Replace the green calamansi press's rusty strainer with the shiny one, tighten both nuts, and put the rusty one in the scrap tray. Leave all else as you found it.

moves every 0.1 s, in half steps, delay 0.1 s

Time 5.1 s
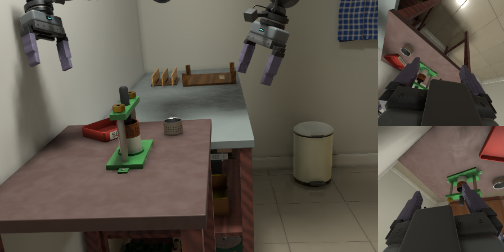C518 R413535498518590461545528585094e484488557 L538552502463593498546517413094e626483545

hold
B501501498
B503504493
B506508486
B509512479
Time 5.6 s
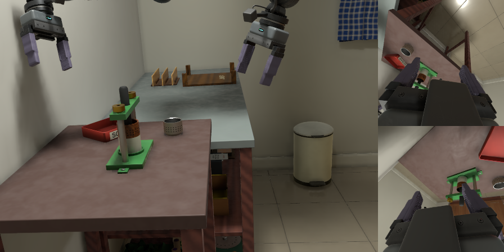C518 R413535499518590460546528584094e484488557 L537552502463593499545517412094e626483543

B513516473
B516520467
B518523460
B521526454
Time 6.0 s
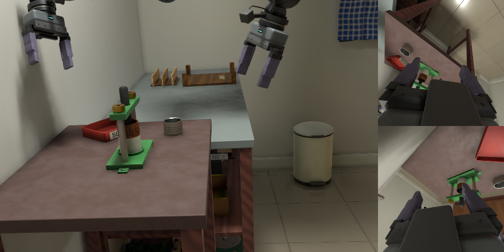C518 R412535504514590459553528580094e487488556 L536552496463593502537517409094e628483531

B524529448
B527532443
B529534439
B531536435
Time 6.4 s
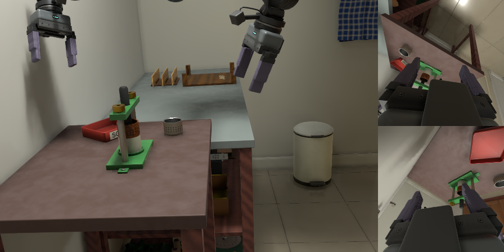C518 R410535515507590457566528570094e493488554 L531552486464593508521517404094e628483507

B533539431
B535541427
B536542424
B538543422
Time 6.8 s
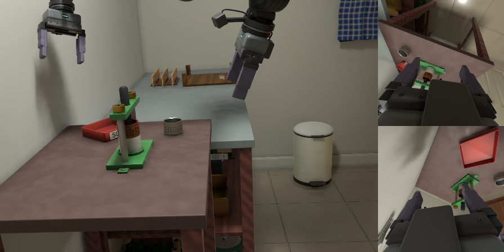C518 R411535529498590456580528554094e500488549 L523552474467593516500517401094e622483474

B539544419
B539545418
B539545418
B540545418
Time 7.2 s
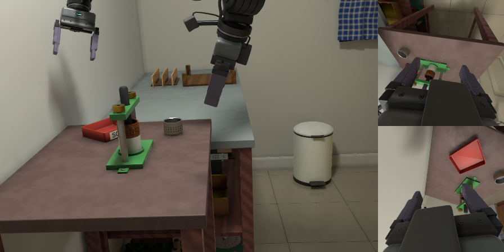C518 R416535545487590458590528532094e506488542 L510552464472593524475517405094e606483439

B540545418
B539544420
B538543421
B537542423
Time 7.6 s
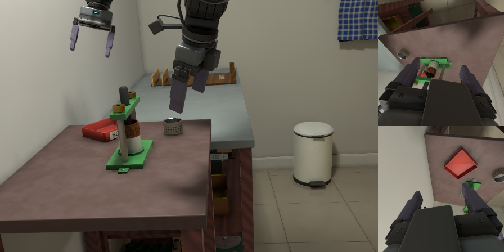C518 R424535559477590463596528508094e511488533 L495552457479593530452517414094e582483409

B535541426
B533539430
B532537433
B530535437
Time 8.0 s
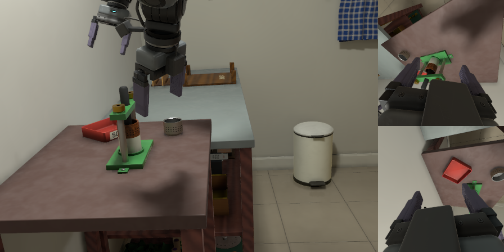C518 R434535569469590469595528487094e513488524 L480552454486593534434517427094e553483387

B527533442
B524530447
B522527452
B520523458
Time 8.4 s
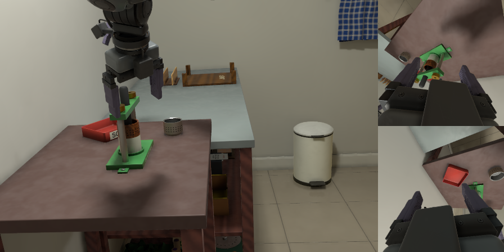C518 R444535576464590475591528470094e514488517 L469552454492593536422517440094e528483375

B516520465
B513517471
B510513477
B507509483
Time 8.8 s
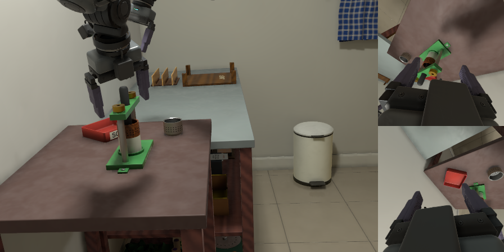C518 R450535579462590479588528461094e513488513 L462552455496593537416517448094e511483370

B504506490
hold
hold
hold
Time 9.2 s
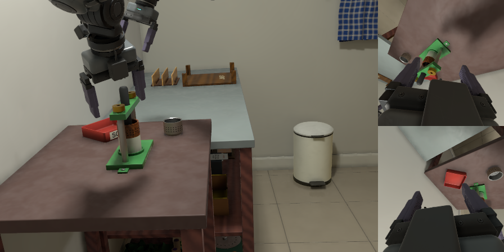C518 R451535579461590480587528459094e513488511 L460552455497593537415517451094e506483369

hold
hold
R502502498506494497483 L500498502502492498460
R507506496511488494500 L499498506503482493460
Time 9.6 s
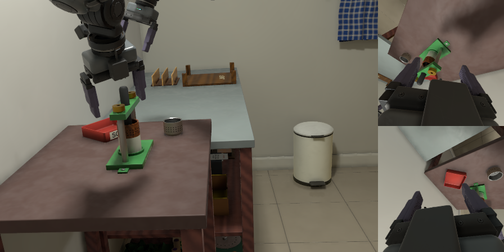C518 R451535579462590480587528459094e513488511 L461551455497593537415517450094e506483369

R514516489522476489500 L501496514506466489460
R519524482532464486500 L500494520509450482500
R530538466541452482500 L501492524509438476460
R538550454547442481500 L500490529513428473500e540524527
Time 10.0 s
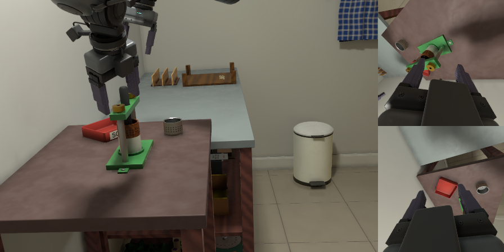C518 R455539576474596492596525485077e523492512 L460550459495591541437529428066e509485371

R545560438546438483500 L501490528515424471500e549526529
R549562425542438486500 L501492528516424468500e547524532
R547560415537438493500 L498490529516424466500e543522534
R546556412533440500500 L500488529515424464500e546520538
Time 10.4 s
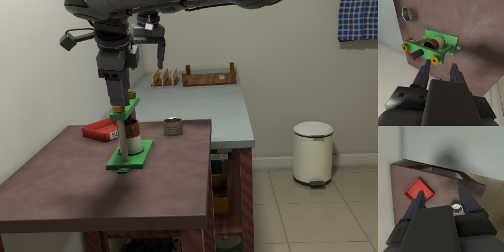C518 R465552561484597517592509537077e552496516 L460548465491588547495547412047e519490377

R545550406530444506500 L500488529517424464500e549518543
R540544402527446511500 L500490529519426464500e550516545
R534536395523446516500 L499490527519428462500e550514549
R527528389520448520500 L499488527519428460500
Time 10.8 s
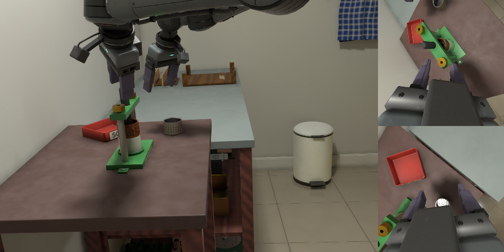C518 R475563540469591529568500574077e575491528 L460546471487584553556550434047e529494387

R516522383518450527500 L501488526519430460500
R502514377517452533500 L501488524521430459500
R488506376514454538500 L499488525520430457500e551496563
R478502380510456539500 L499490525520434457500e548492568
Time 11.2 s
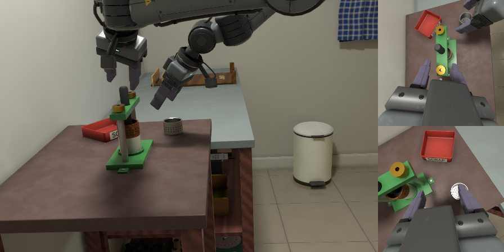C518 R477567514440577523535499594077e582487531 L460543477483580557593532483047e540496399

R473500395507464533500 L499490525519442462500e533494544
R474498411503472528500 L500492518516452468500e518496521
R481498436502480520500 L498494511510466480500e509500502
R489500465500488512500 L500496508506480487500e500502492
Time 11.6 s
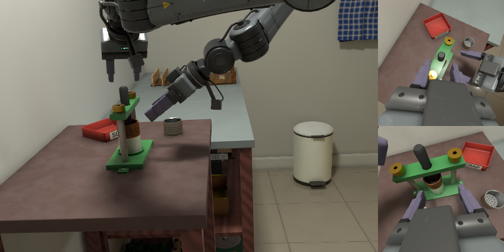C518 R472567492420559509511500599077e579489528 L460541482480577560596504526047e547494409

R495500485 L501498504503492493500e496502493
hold
hold
hold
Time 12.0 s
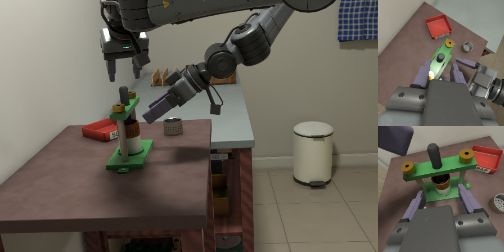C518 R472567489417556506507500600077e578490527 L460541482480577561595500532047e547495408

hold
hold
R494504501 L499504504
R486506503500498500500 L496512511
R472510503 L492524520
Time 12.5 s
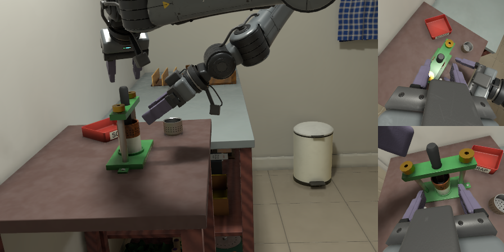C518 R471568489417556506507500600077e578490527 L460542483480577561595500532047e547495408

R462516505 L489534529
R456522503 L488542533
R454524503 L489544535
R462522503 L492538530
